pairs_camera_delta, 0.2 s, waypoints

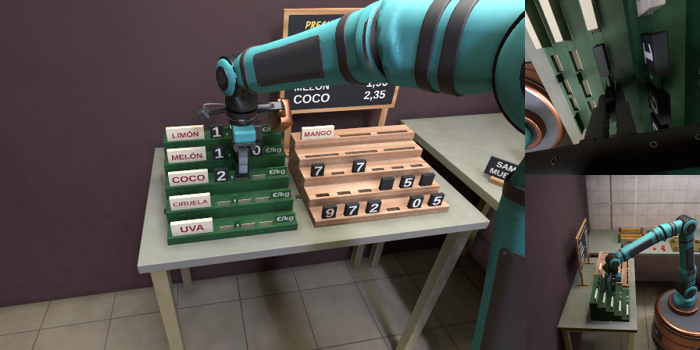R -49 -21 818, -2 82 57, -18 -56 81, 10. Camera 526, 2 -82 -57

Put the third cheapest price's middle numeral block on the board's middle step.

position x=+0 y=+5 z=+3 grip=-10
